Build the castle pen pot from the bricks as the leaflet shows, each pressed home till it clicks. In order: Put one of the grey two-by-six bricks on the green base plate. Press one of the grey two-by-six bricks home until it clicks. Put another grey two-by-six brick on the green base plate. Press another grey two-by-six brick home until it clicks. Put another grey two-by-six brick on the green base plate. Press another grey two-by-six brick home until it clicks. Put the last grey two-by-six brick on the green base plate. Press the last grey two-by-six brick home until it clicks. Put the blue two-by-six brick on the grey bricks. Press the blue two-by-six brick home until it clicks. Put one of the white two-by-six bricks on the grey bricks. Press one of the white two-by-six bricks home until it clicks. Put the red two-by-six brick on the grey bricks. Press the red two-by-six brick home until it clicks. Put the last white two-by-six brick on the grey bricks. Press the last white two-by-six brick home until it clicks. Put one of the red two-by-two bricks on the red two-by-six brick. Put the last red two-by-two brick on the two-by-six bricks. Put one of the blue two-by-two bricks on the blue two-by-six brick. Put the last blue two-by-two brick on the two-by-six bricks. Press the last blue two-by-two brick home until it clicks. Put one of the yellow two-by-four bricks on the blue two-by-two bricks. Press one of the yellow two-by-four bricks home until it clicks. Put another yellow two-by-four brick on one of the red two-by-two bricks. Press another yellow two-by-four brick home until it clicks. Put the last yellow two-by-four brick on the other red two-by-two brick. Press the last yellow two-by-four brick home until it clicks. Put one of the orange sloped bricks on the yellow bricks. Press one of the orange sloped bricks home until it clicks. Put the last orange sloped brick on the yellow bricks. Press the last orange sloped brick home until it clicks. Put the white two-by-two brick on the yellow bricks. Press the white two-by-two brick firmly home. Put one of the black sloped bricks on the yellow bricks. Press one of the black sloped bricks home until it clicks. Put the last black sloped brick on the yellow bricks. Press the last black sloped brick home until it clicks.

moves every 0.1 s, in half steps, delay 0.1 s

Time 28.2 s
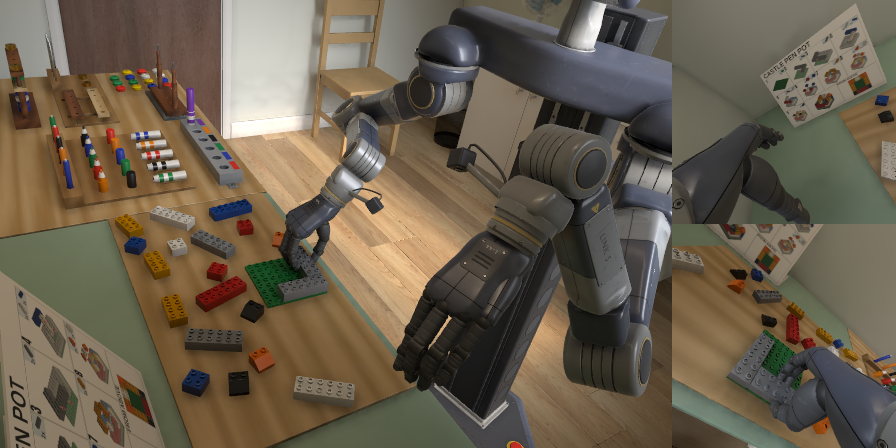C533 R503672469499600501412500453026t515526624i523567625m507567625r490543556l478542551e526630560 L540610357500600500575500566096t515512623i521394624m504394625r487393622l472396602e602623371

Rm499486495
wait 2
Rt501514497i499493499m500493498
Rt501500500i499500500m500499500
Rt500499500i500501500m500501500
Rt500497500i500502500m500502500
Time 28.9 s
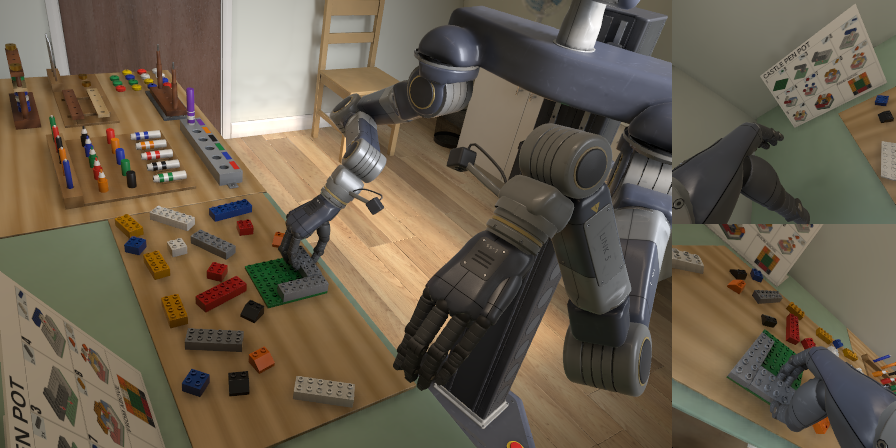C533 R503672469499600501412500453029t515525624i523569625m507569625r490543556l478542551e526630560 L540610357500600500575500566096t515512623i521394624m504394625r487393622l472396602e602623371

Rt500496500i500503500m500503500
hold
Ri500502500m500502500
R500498500i500500499
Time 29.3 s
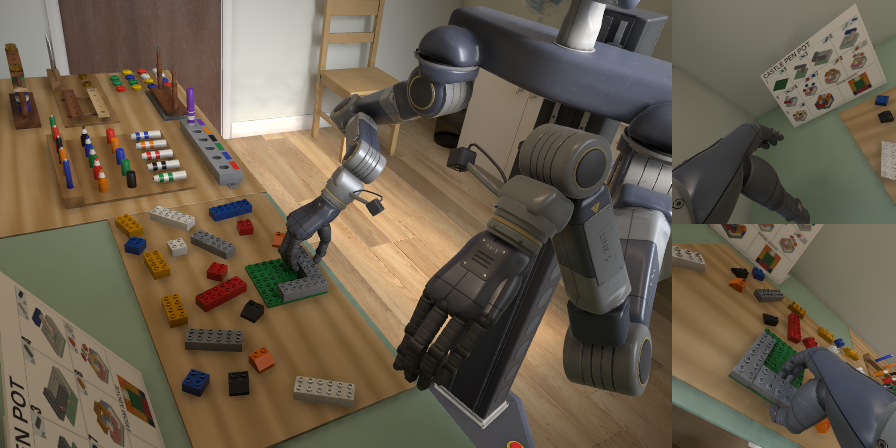C533 R503673469500600501412500453035t515521624i523572625m507572625r490543556l478542551e526630560 L540610357500600500575500566096t515512623i521394624m504394625r487393622l472396602e602623371

Ri501500500r500498502l500499502
R502498499r500499503l500499503
R502496501i500501501r500498507l501498506
Rl500499504
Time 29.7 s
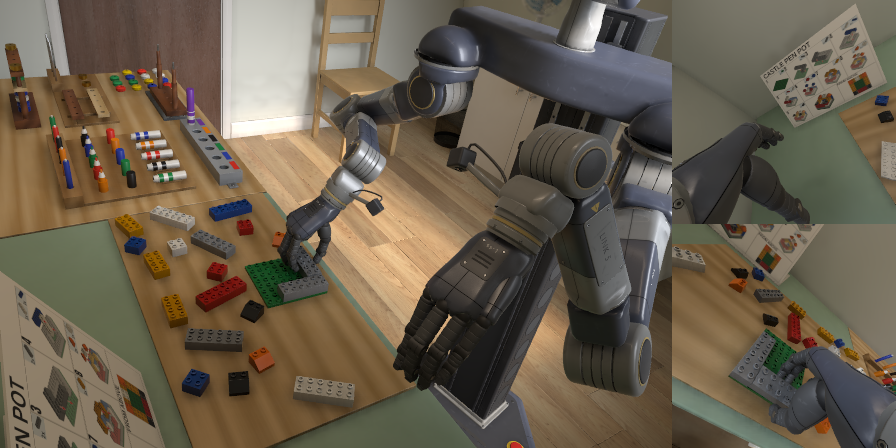C533 R503673469500600501412500453036t515521624i524572625m507572625r490541559l478540554e526630560 L540610357500600500575500566096t515512623i521394624m504394625r487393622l472396602e602623371

R501486502r500499503
R502468499r500500502l500500502
R512466505503500495500r500500502
R530480517506502486500
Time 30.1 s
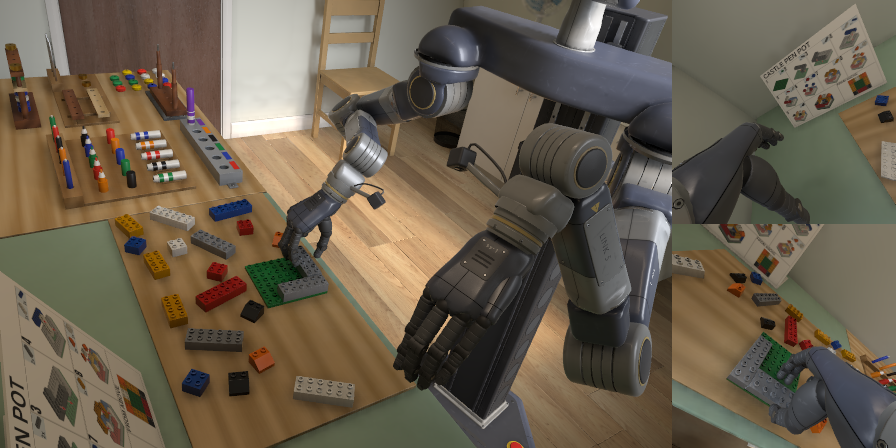C533 R504668469501600502412502453037t515521624i524573626m507572625r490540564l478540557e524629559 L540610357500600500575500566096t515512623i521394624m504394625r487393622l472396602e602623371

R534494517506502484500r500500502l501500501
R519504509
R505512503l500500501
R501518502l500499501
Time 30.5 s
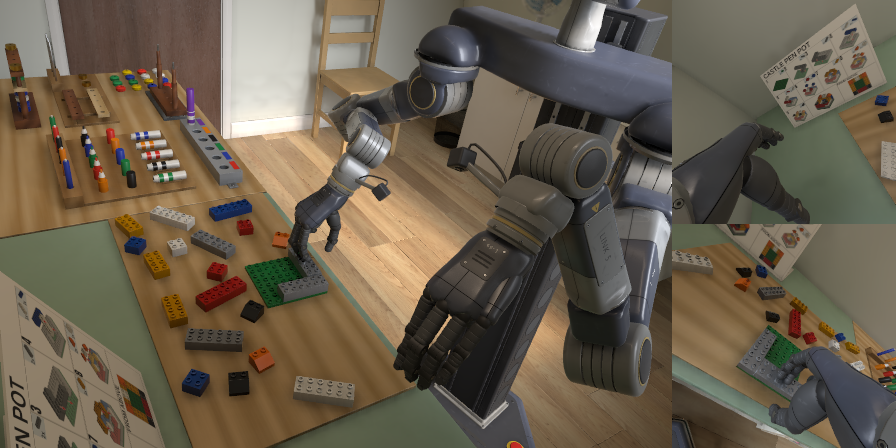C533 R508668472508600504412509454036t515521624i524572626m507572625r490540566l479540559e525629560 L540610357500600500575500566096t515512623i521394624m504394625r487393622l472396602e602623371

R503520503m500501500
R505526503i500502500
R507532504i500503500m500503502
R508538506i500504501m500503503
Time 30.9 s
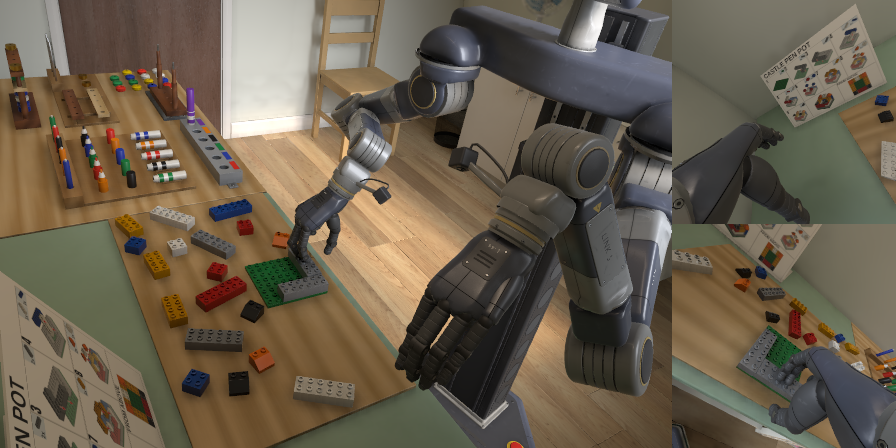C533 R508669472505600502411506454034t515521624i523570625m506571623r490540566l479539559e526629561 L541609357500600500575500566096t515512623i521394624m504394625r487393622l472396602e602623371

R505538505i501505501
R501534502i501505501m500504504
R498534501506500490500i501506501
R499534502i501508502m500506506
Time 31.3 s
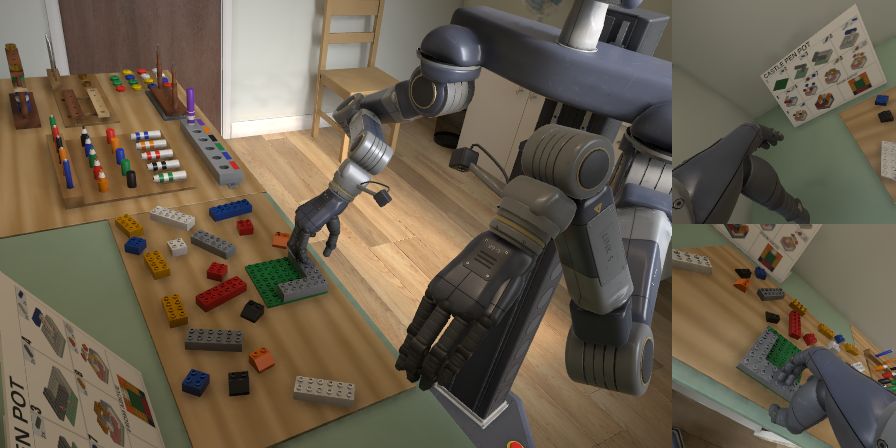C533 R508670471504600502411505454032t515521624i523568624m506569622r490540566l479539559e526630560 L541610357500600500575500566096t515512623i521394624m504394625r487393622l472396602e602623371

Ri502510502m500508506
Ri502512502m501510506
Ri502514502m501512506
R506520507i502515503m501513507
R513492511i502516502m501514507
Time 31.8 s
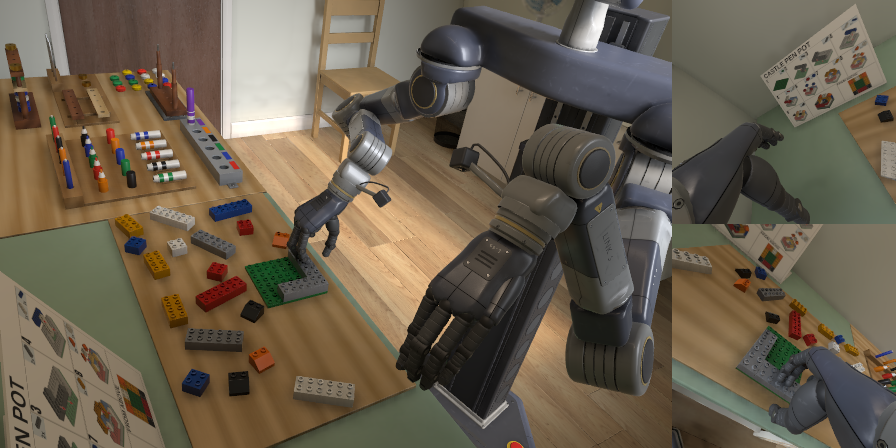C533 R508669471505600503412506454034t515521624i523570625m506571624r490540566l479539559e526630560 L541610357500600500575500566096t515512623i521394624m504394625r487393622l472396602e602623371

R499478513504496493500t500496500i502518501m501516505
R466474512501488498500m500512502
R437476514500480500500i499499500m500507500
R415482516498472501500i499491499m500494497
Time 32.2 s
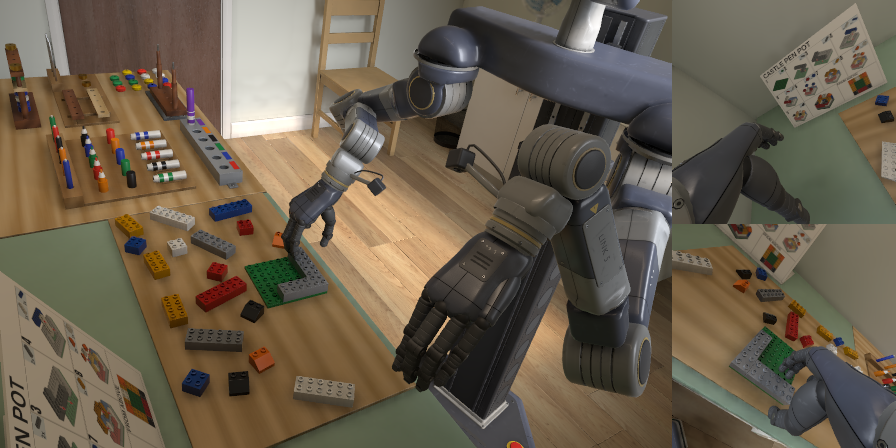C533 R501665474507600505416508446054t515518624i525586626m507587629r490540566l479539559e525624564 L540610357500600500575500566096t515512623i521394624m504394625r487393622l472396602e602623370

R403490517497468503500i499491499m500491496
R397496517495468504500m500492497
R397500517495468504500i500498500e482454509
R399502516495468504500
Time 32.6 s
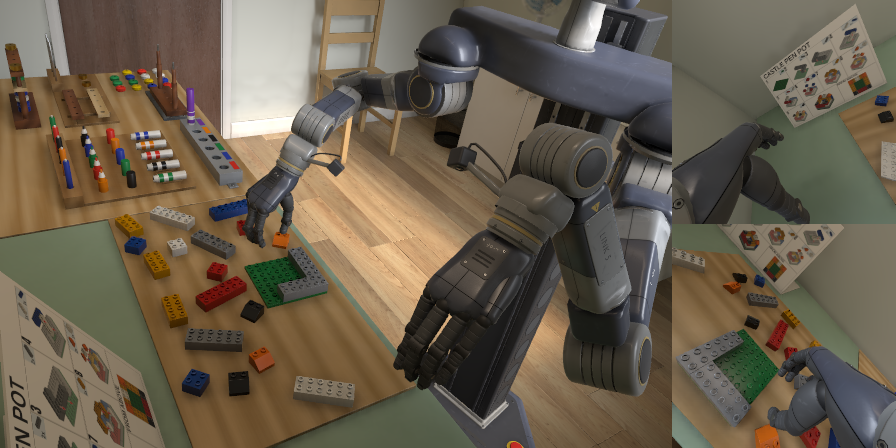C533 R479663477504600504431505428045t515517624i524577625m507577625r490540566l479539559e523613568 L540610357500600500575500566096t515512623i521394624m504394625r487393622l472396602e602623370

R403506517495470504500
R409508515495472504500
R425514513497476503500
R446518509499482502500
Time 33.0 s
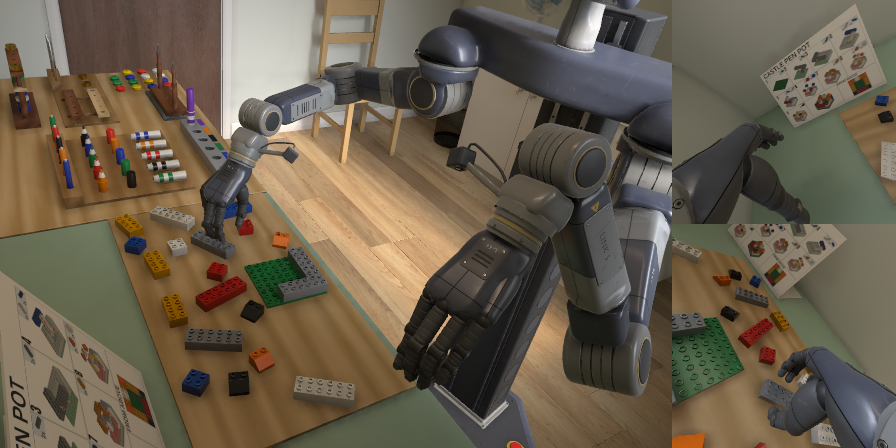C533 R458665481502600501448502415045t515517624i524577625m507577625r490540566l479539559e517611565 L540609357500600500575500566096t515512623i521394624m504394625r487393622l472396602e602623370

R471516506499488502500
hold
R502500499
hold
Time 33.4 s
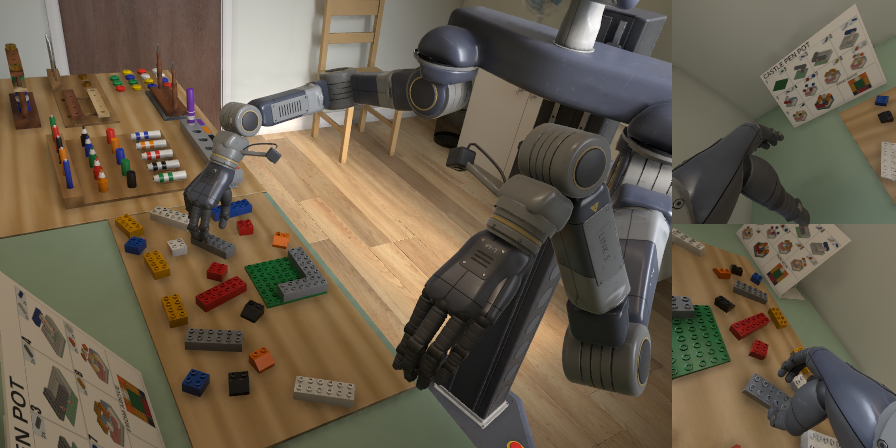C533 R454667481501600500452501412044t515517624i524577625m507577625r490540566l479539559e515613563 L540609357500600500575500566096t515512623i521394624m504394625r487393622l472396602e602623370

hold
hold
R502508501501502502500
R501518504501504502500
R503524503
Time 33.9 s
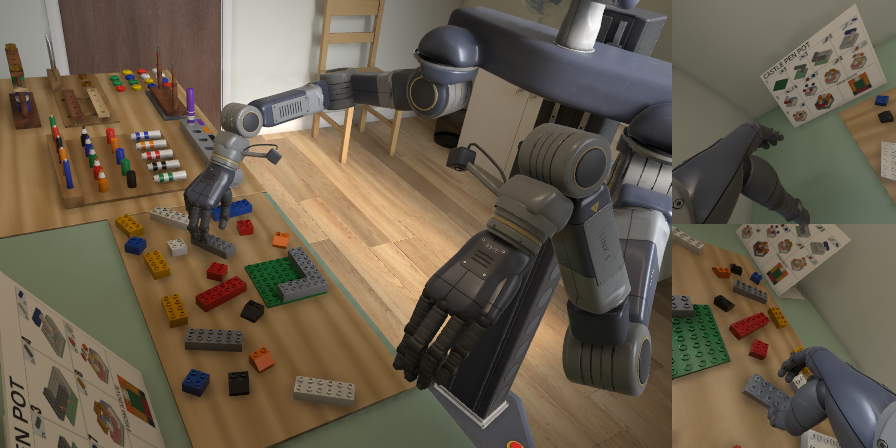C533 R454669481500600500451500413044t515517624i524577625m507577625r490540566l479539559e516614563 L540610357500600500575500566096t515512623i521394624m504394625r487393622l472396602e602623370

R502524501t500503501i500496500m500495500
R502518499i500495500e499504496
R502512499t500507500i500492500m500491500
Rt500510500i500495500m500495500
